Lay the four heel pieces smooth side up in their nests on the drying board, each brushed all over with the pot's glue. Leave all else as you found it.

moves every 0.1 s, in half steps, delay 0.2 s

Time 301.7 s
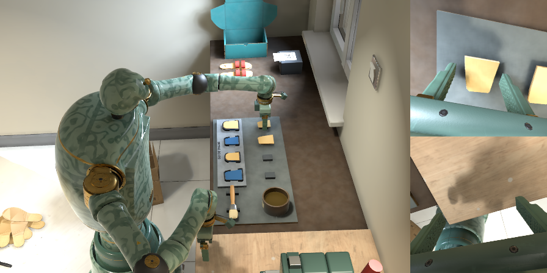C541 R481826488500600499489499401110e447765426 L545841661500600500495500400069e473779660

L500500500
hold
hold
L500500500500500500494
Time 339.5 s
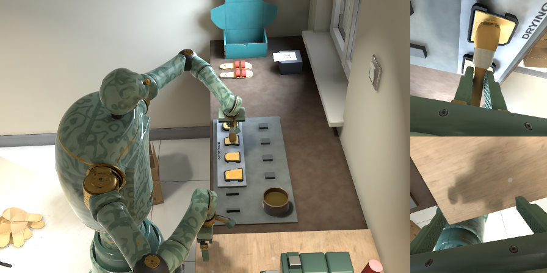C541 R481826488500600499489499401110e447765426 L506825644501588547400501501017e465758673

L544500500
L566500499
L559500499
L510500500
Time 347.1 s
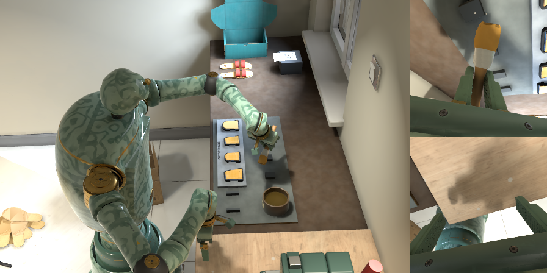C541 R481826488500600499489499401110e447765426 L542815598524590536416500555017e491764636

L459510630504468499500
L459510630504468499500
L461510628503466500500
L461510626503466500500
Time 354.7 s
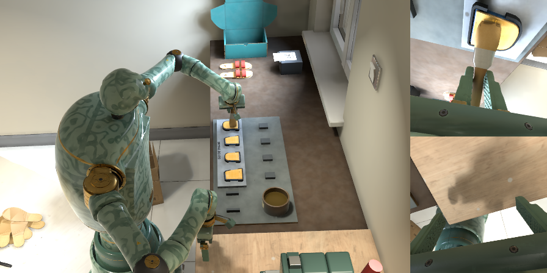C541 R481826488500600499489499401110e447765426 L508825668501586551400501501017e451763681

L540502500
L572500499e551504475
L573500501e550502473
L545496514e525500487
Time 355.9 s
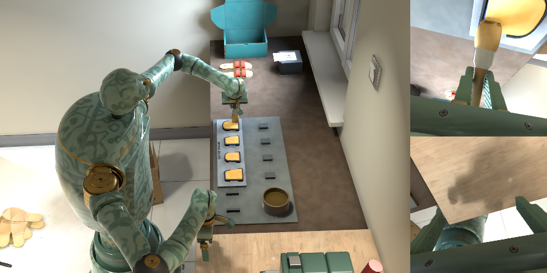C541 R481826488500600499489499401110e447765426 L513825677501586552400500501017e450762682

L480500500
L493498500
L523498501
L529486499
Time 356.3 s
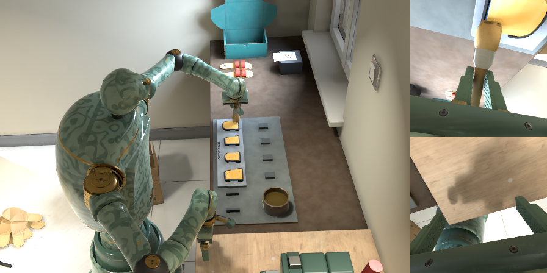C541 R481826488500600499489499401110e447765426 L513825677501586552400500501017e451762682

L514470492
L505458464
L508454430
L510456413
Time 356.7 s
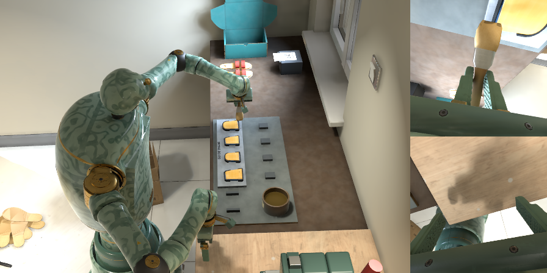C541 R481826488500600499489499401110e447765426 L518821675500586551400500500017e454762680

L509460411
L506464414
L506466414
L508472412
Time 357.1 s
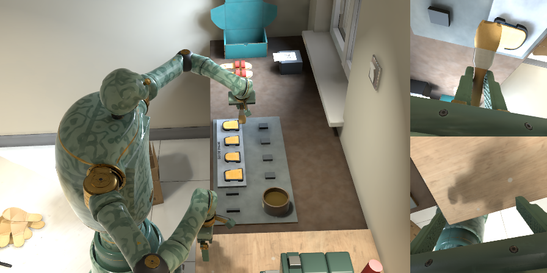C541 R481826488500600499489499401110e447765426 L520811654500586552400500501017e465758673

L507478418
L504486452500500500500
L501494484
hold
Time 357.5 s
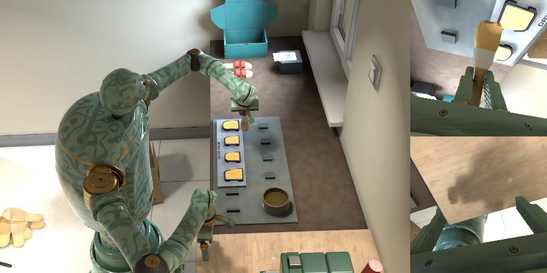C541 R481826488500600499489499401110e447765426 L522806638500585552400500501017e473753665

hold
hold
hold
hold
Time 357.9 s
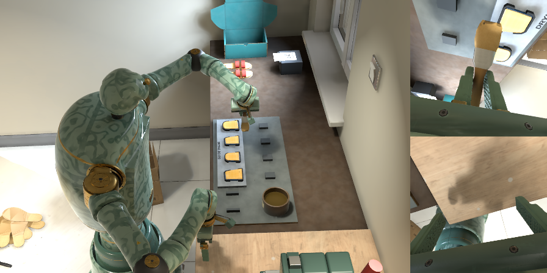C541 R481826488500600499489499401110e447765426 L522806638500586552400500501017e475753664

hold
hold
hold
hold
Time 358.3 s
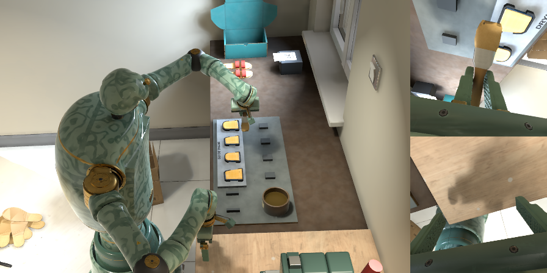C541 R481826488500600499489499401110e447765426 L522806638500586552400500501017e475753664

L499500498
L494504489
L488508474
L478516454502500499500
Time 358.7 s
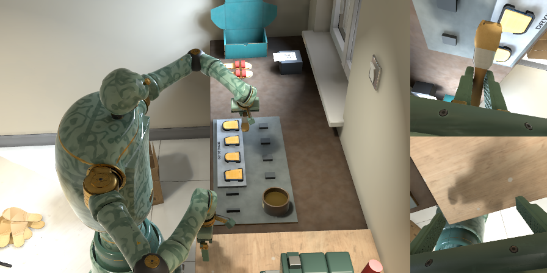C541 R481826488500600499489499401110e447765426 L522806638500586552400500500017e475753664

L470524435
L466526423501500502500
L465528419501500502500
L462528418
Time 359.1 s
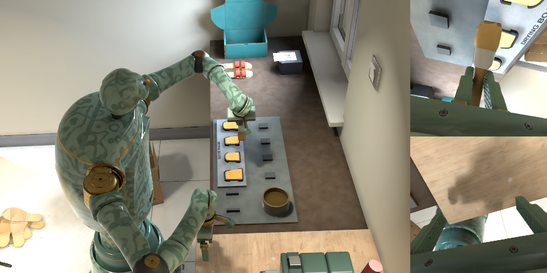C541 R481826488500600499489499401110e447765426 L517811626501585553400501501017e478752659

L462530418500500500500
L463528420502500499500
L465528422
L470526433501500502500
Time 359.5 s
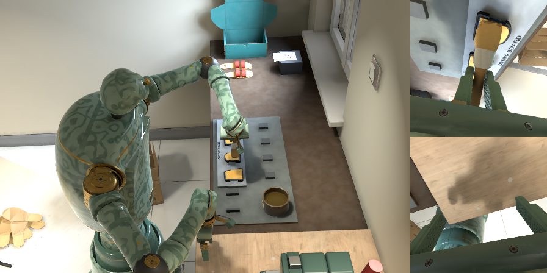C541 R481826488500600499489499401110e447765426 L509817608501584554400501501017e487751646

L476524448
L483522467e509522471
L488520484
L476512495
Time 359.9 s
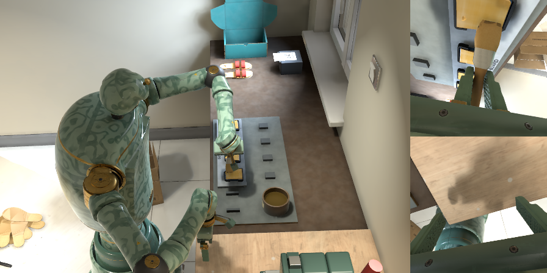C541 R481826488500600499489499401110e447765426 L503823594500583556400500501017e492753632

L466504498
L490504500
L516502501
L504502502
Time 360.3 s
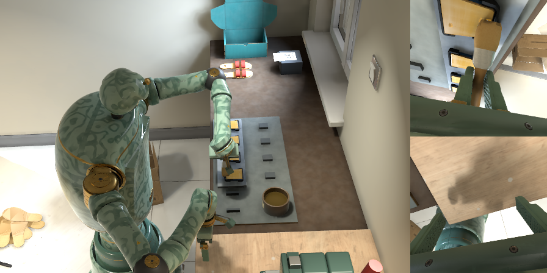C541 R481826488500600499489499401110e447765426 L499825593501584555400501500017e493755630

L480500503
L491500502
L518498501
L524486499
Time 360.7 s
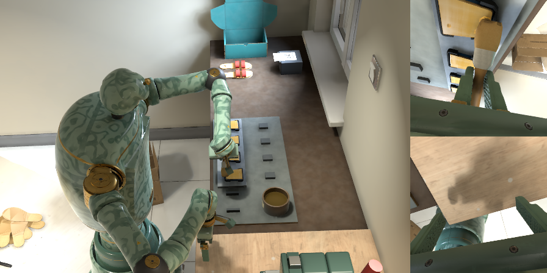C541 R481826488500600499489499401110e447765426 L498825593501584555400500501017e493755630

L514474495
L504472485
L501474474497500500500e503488480
L502478452487500499500e504498485
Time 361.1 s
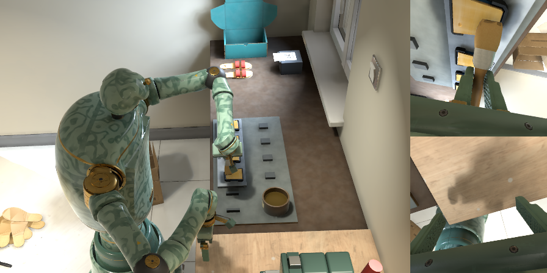C541 R481826488500600499489499401110e447765426 L502822592500584555400500501017e493753630

L502486432473500500500e503514490
L503508416453500500500
L503528406436500500500
L505540399428500501500
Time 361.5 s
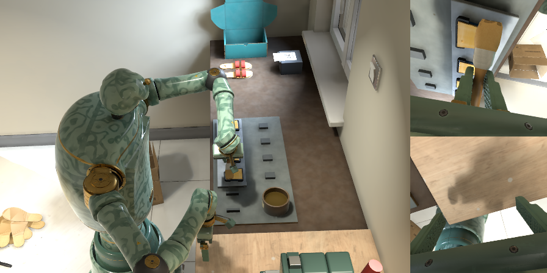C541 R481826488500600499489499401110e447765426 L503819577500593537400500500017e493755627

L507542395427500499500
L505540399432500498500
L504534408439500498500
L503524430454500499500
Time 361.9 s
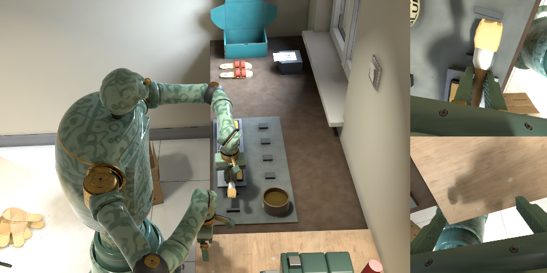C541 R481826488500600499489499401110e447765426 L504828554500599486400500500017e489778632

L501514457473500500500e479550498
L500508480487500499500
hold
L497500500499500498500
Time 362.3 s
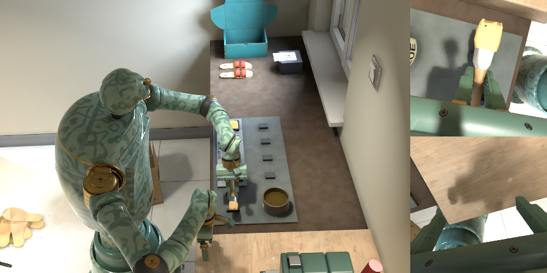C541 R481826488500600499489499401110e447765426 L505832544500593464400500500017e484790632

hold
hold
hold
hold
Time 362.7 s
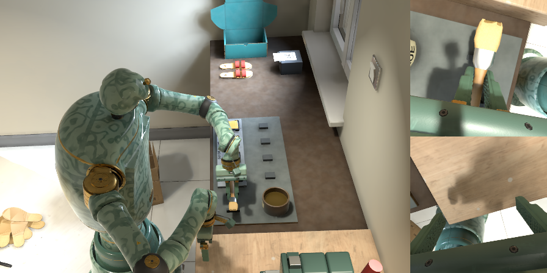C541 R481826488500600499489499401110e447765426 L505832544500593463400501500017e484790632

L500498500
hold
hold
L516492505511510494500
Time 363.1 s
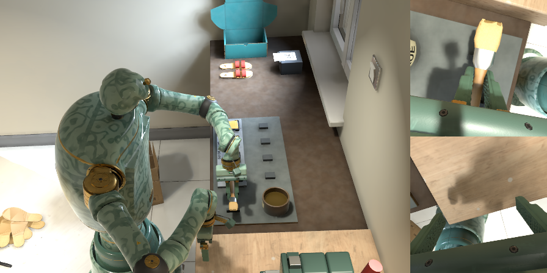C541 R481826488500600499489499401110e447765426 L505832544500593463400500500017e484790632

L534480509523520491500
L552468509538532484500
L567460510549544479500
L572456507552548476500
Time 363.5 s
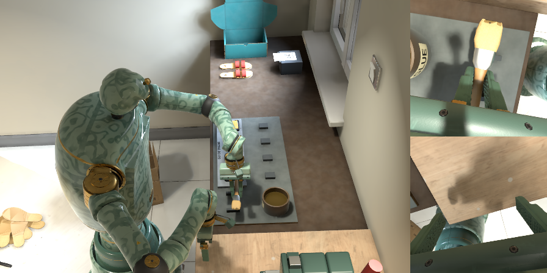C541 R481826488500600499489499401110e447765426 L510829545502597475401505511017e487786629

L570454501553548474500
L568454495553548474500
L567456490553548474500
L577464490547548476500
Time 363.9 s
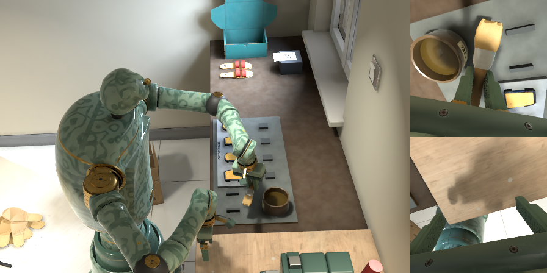C541 R481826488500600499489499401110e447765426 L528819546519597515416508554017e494768606

L591472495537550480500
L595486504521544487500
L591504512507534492500
L563532511499522496500
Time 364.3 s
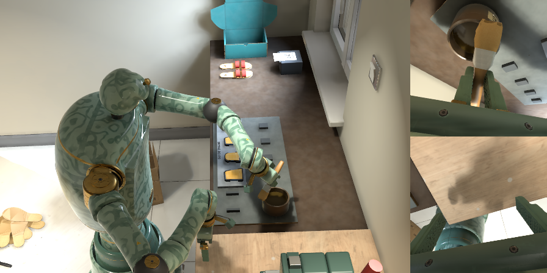C541 R481826488500600499489499401110e447765426 L547813545539587530441499581017e492766593

L531554505499512498500
L510554500
L499542498
L500524500499500498500
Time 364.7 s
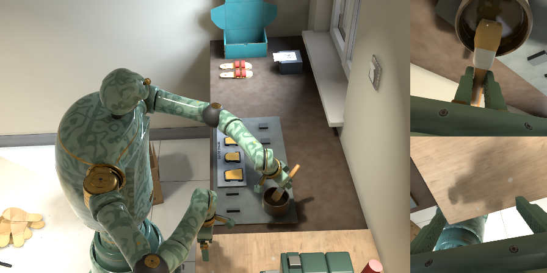C541 R481826488500600499489499401110e447765426 L556821546543586526450499587017e491769592

L505508504
L505500504
L505496504
L502482503
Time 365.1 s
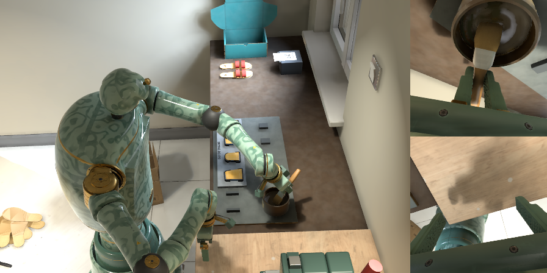C541 R481826488500600499489499401110e447765426 L556825547544586525450500587017e491772592

L497468502
L491450504500498500500
L483440515500494500500
L466458545500484500500
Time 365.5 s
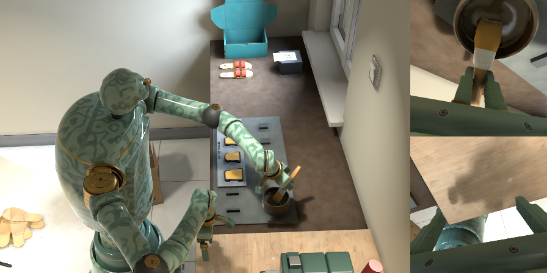C541 R481826488500600499489499401110e447765426 L556820547544586525450500587017e491771593

L449484572500472500500e513490575
L435502590503454500500e509484573
L426512595506440501500e506476558
L426516585507432500500
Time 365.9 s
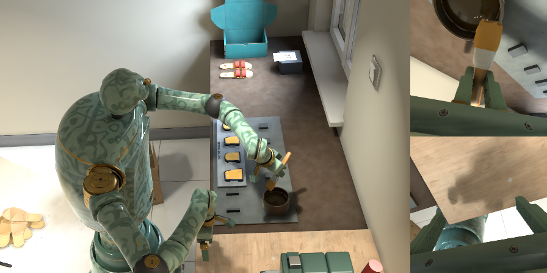C541 R481826488500600499489499401110e447765426 L548813558540586532437501578017e494767604

L429520572509426498500
L430520564509426498500
L433518554509430498500
L447514539506444498500
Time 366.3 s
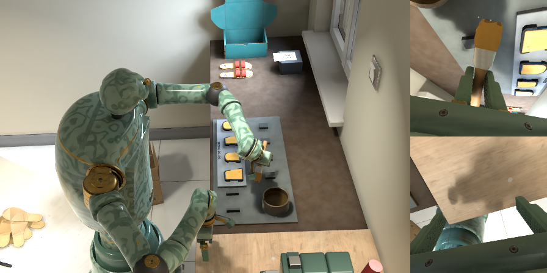C541 R481826488500600499489499401110e447765426 L530818577517583554405500530017e495758614

L463510525504462499500
L482504513503480500500
hold
hold
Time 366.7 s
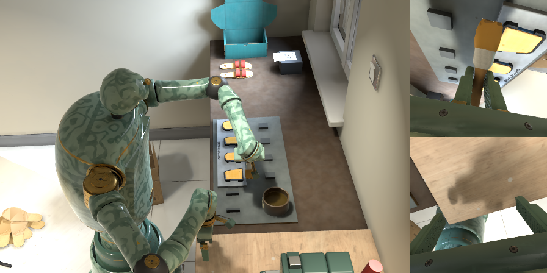C541 R481826488500600499489499401110e447765426 L522820583501581559400500501017e495753614

hold
hold
hold
hold
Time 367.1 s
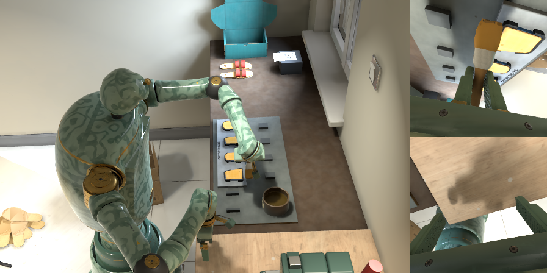C541 R481826488500600499489499401110e447765426 L522820583500580559400500500017e495753614

hold
L485500506
L471502514
L450504527
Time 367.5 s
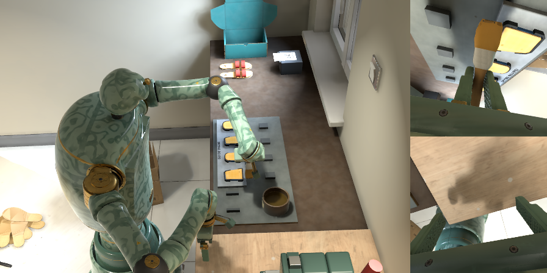C541 R481826488500600499489499401110e447765426 L522820583500580559400500500017e495753614

L435508536
L433510537e495496544
L443512530
L463516520
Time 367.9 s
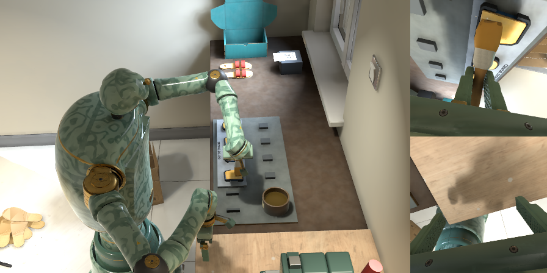C541 R481826488500600499489499401110e447765426 L510821589501581559400501501017e494750621

L477516509
L466512505500498500500
L458504501
L486502501
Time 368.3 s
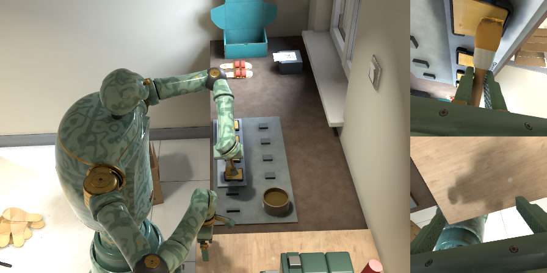C541 R481826488500600499489499401110e447765426 L501825593501581559400501500017e493751626

L516500501
L503500500
L478502501
L494500502
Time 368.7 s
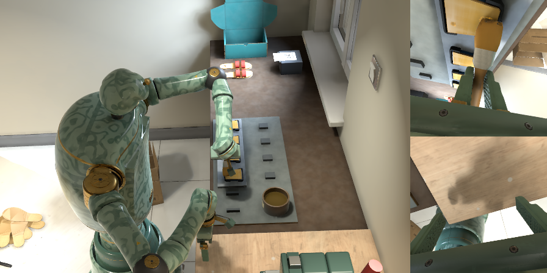C541 R481826488500600499489499401110e447765426 L500825593500581559400500499017e493751626

L520500500e500512500
L504502499
L477502502
L488500501
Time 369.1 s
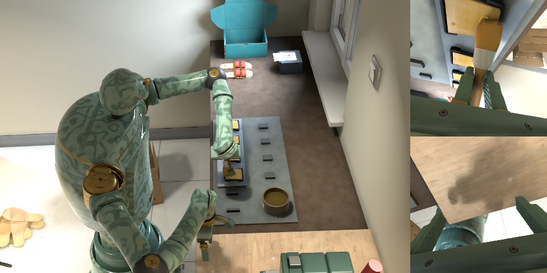C541 R481826488500600499489499401110e447765426 L500825593500581559400500499017e493752626

L517498500
L523488498
L514474495
L504470485
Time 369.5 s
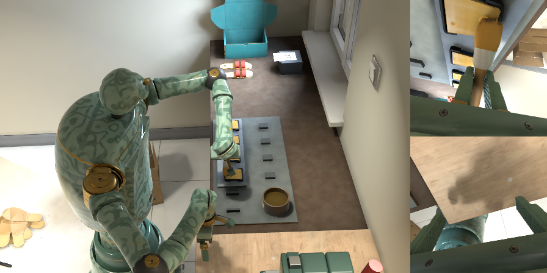C541 R481826488500600499489499401110e447765426 L501825593500580559400500499017e493751626

L500474473497500500500
L502478452487500499500
L503486430473500500500e502512493
L503508416453502500500e501552522
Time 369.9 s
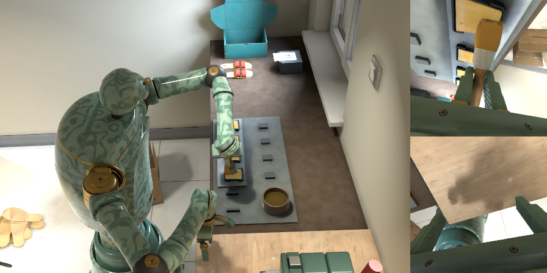C541 R481826488500600499489499401110e447765426 L502819588500582558400500500017e493747624

L506530406436500500500
L506542401428500501500
L506544396427500499500
L505540399432500498500
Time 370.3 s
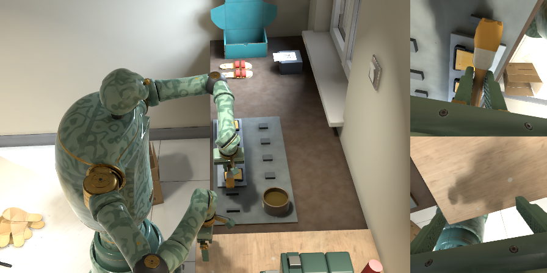C541 R481826488500600499489499401110e447765426 L503824566499599516400499500017e493762628

L506534406440500500500
L503524430457500499500
L501516457472500499500
L500508480
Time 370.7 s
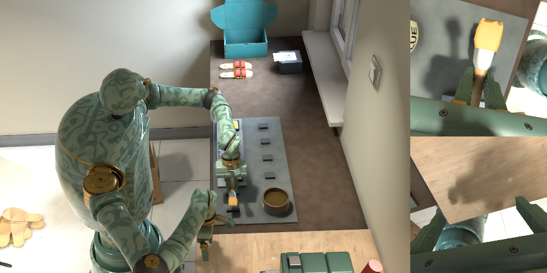C541 R481826488500600499489499401110e447765426 L504831548499597477400499500017e489778631

L499502496494500499500
hold
hold
hold
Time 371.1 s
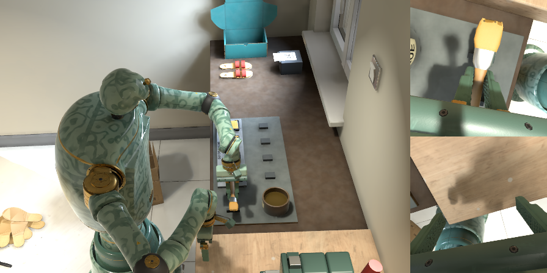C541 R481826488500600499489499401110e447765426 L505832544500595468400500500017e487784631

hold
hold
hold
L500514500502500499500
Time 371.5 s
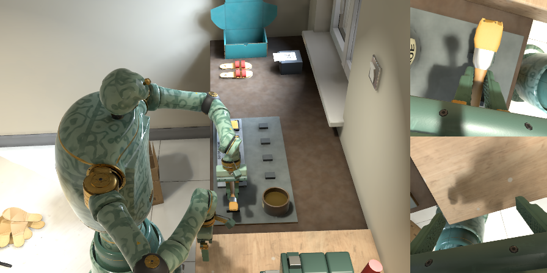C541 R481826488500600499489499401110e447765426 L505832544500595468400500500017e487784631

L500530500504500499500
L497538500
L498538501503500500500
L498528501
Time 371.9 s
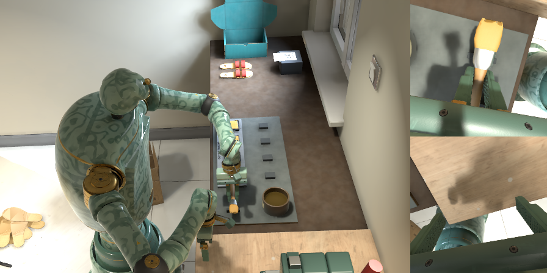C541 R481826488500600499489499401110e447765426 L505836544500595470400500500017e486786631

L500518500502500499500
hold
L500500500500500500523
hold
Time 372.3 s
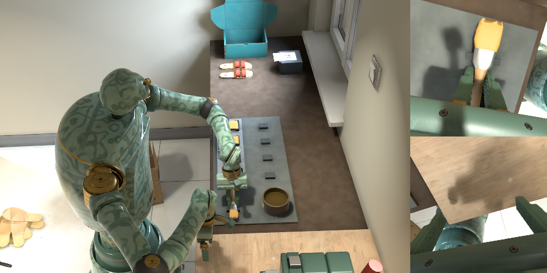C541 R481826488500600499489499401110e447765426 L505842544500596471400500500017e485789630

hold
hold
L498500501
hold
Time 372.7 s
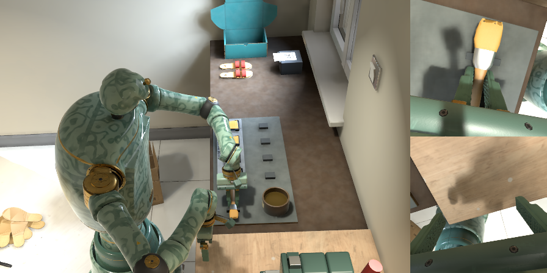C541 R481826488500600499489499401110e447765426 L505842544500596471400500500031e485789629

hold
hold
hold
hold
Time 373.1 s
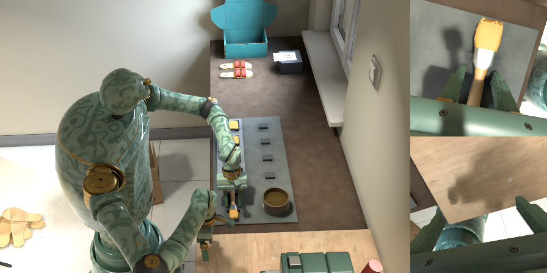C541 R481826488500600499489499401110e447765426 L505842544500596471400500500040e485789630

hold
L500484500
L498468501500500500540
L493448500504500499540
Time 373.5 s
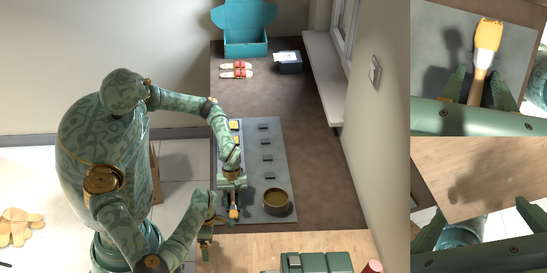C541 R481826488500600499489499401110e447765426 L505842544500596471400500500040e485789630

L484428502510500500540
L471418504518500501530
L459418505526500501500
L455420506529500499500
